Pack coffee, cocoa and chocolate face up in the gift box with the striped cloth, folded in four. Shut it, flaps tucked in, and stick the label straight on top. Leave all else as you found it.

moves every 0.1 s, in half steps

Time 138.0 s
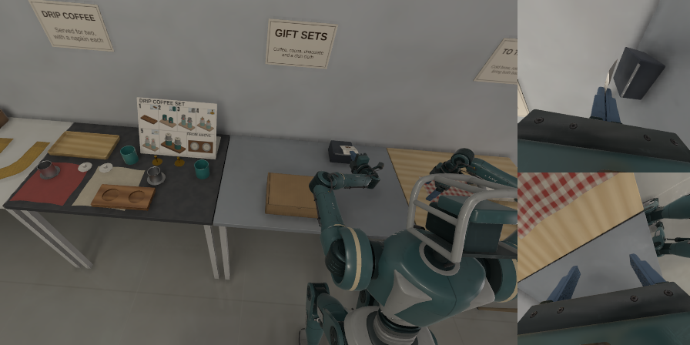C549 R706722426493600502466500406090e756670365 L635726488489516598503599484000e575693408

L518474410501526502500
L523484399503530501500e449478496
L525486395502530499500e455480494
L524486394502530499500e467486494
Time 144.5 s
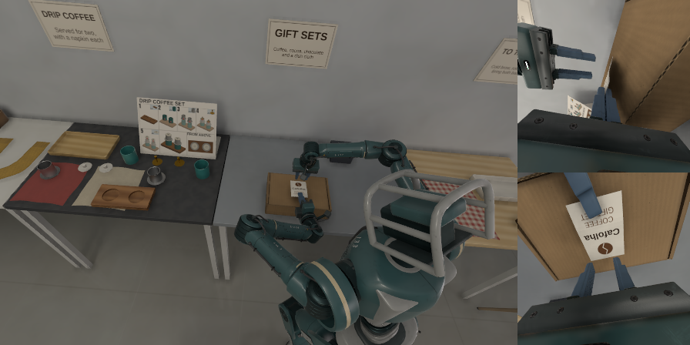C549 R567734449501598517400500507035e639667426 L564739429487512598501599488000e506699360

R490542500
R498538501500502500500
R500520500
hold
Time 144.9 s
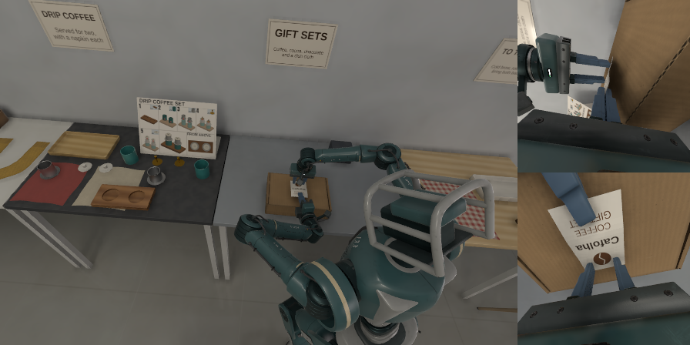C549 R566742449502598517400500508035e637671426 L564739429487512598501599488000e506699360

hold
hold
hold
hold
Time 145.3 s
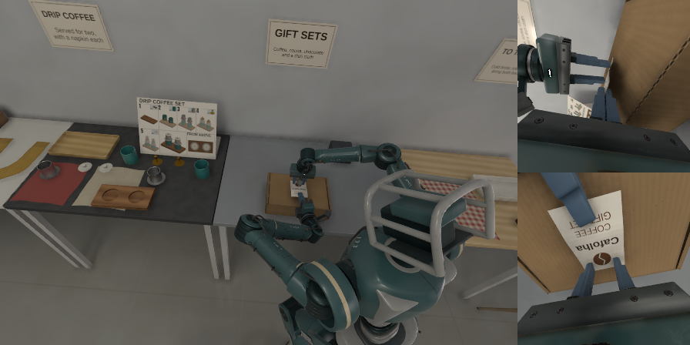C549 R566742449502598517400500507035e637671426 L564739429487512598501599488000e506699360

R500502500
R500506500
R500508500
R500508500
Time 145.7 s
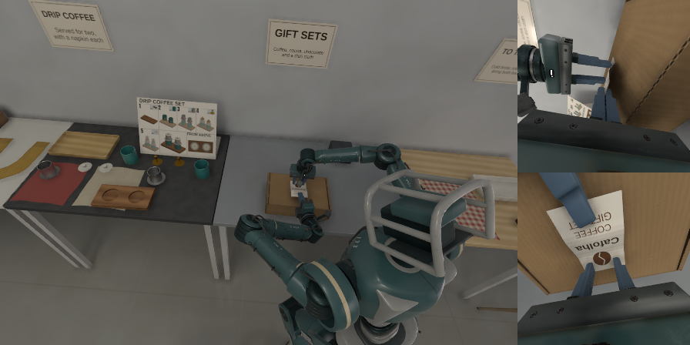C549 R566743449502598517400500507035e637671426 L564739429487512598501599488000e506699360

R500508500
R500508500
R501508502
hold
hold
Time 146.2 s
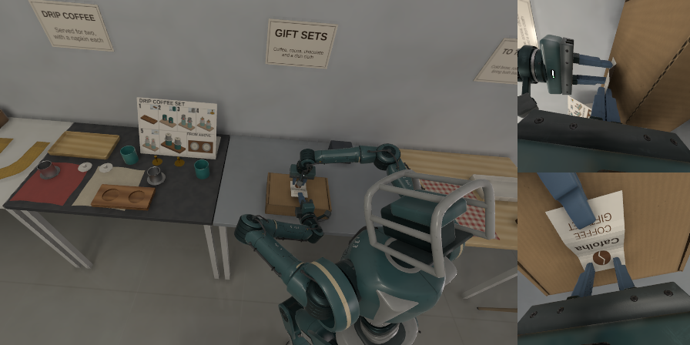C549 R566743449502598517400500508035e637672426 L564739429486512598501599488000e506699360

hold
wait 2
L501500497501500497515
hold
L501498494
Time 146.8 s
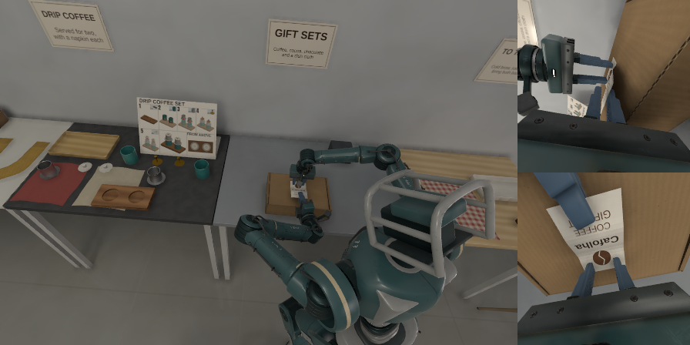C549 R566743449502598517400500508035e637672426 L564739429486512598502599488015e506699360

L501500494
R500508500 L503500486
L504498473
L503492469e496494498
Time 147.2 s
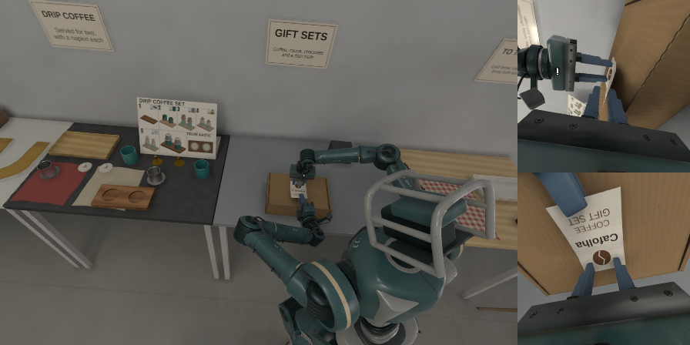C549 R566743449502598517400500508035e637672426 L565739424487512598502599488016e505700359

L504486471
L504470473
L503462479
L500472490
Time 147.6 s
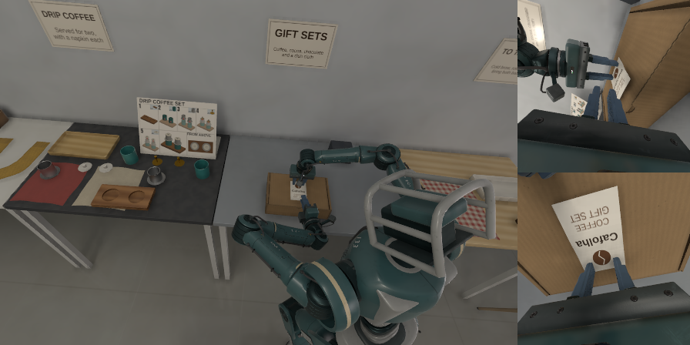C549 R566743449502598517400500508035e637672426 L566732419487512598502599488016e504697358

L501490497500502500500
hold
hold
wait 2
R500496490 L492478503500500500535
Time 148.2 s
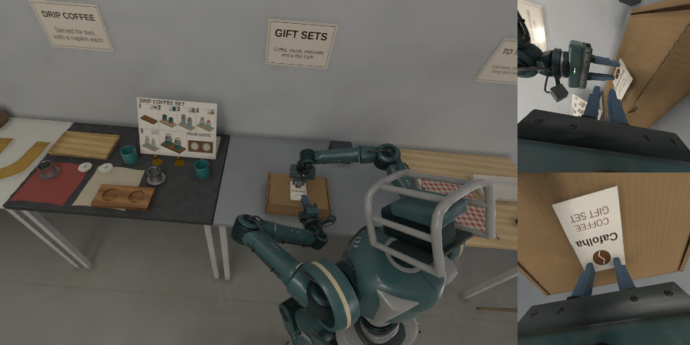C549 R566743449502598517400500508035e637672426 L566731419488512598502599488016e503696358

R500484478 L481458504497500499500e478460486
R497482468499500503500 L455462502494504499500e458448461
R497494461 L433480502493506500500
R497506468 L420488504490508500500
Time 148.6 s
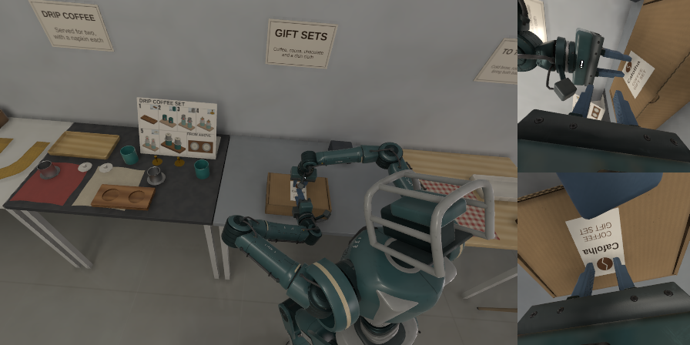C549 R566741442501599517400499507035e638670426 L557724419490516598502599485042e495687349

R498512482 L419490502488508501500
R499516491 L419490502490508500500e455458410
R499516496 L420490504490508500500
R501512497 L419490505490506500500
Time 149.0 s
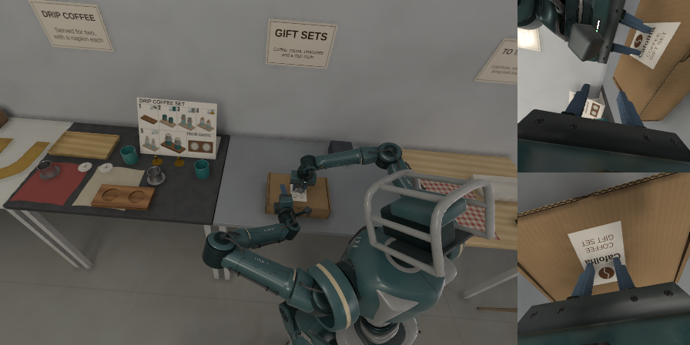C549 R565743440501598517400499507035e638670426 L539722420496523597501597477051e484678329

L420492504490506500500
L419492505488508501500
R499506496 L420492504488508501500e488492426
R499494488 L433492502492506498500
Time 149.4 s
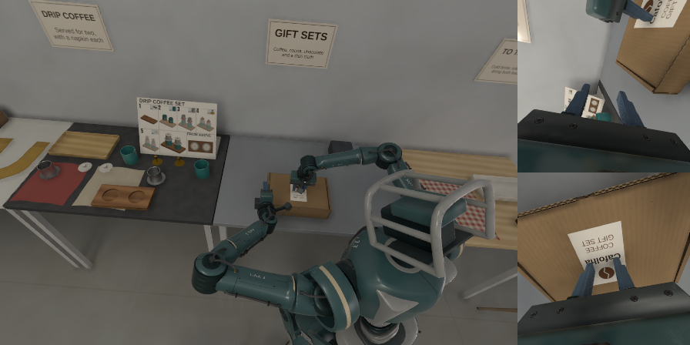C549 R565743440501598518400499507035e637670426 L521720421501531595499595469051e480675311

R499482477 L448492502494504499500
R497482468 L472494502496504501500
R497494461 L491498501
R497506468 L500502500
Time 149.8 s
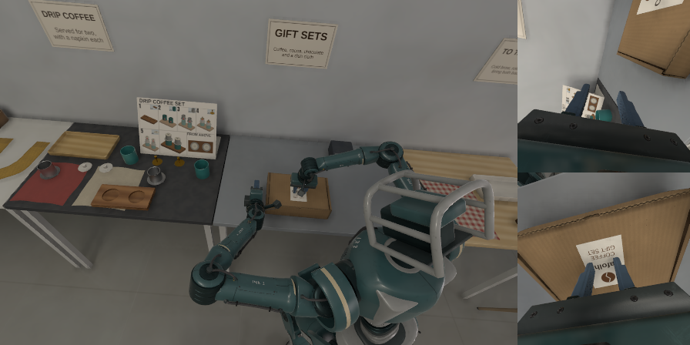C549 R565741433501598517400499507035e637668425 L514719421504534594499594466051e480673307

R499512481
R500518490
R499518496
R499512498
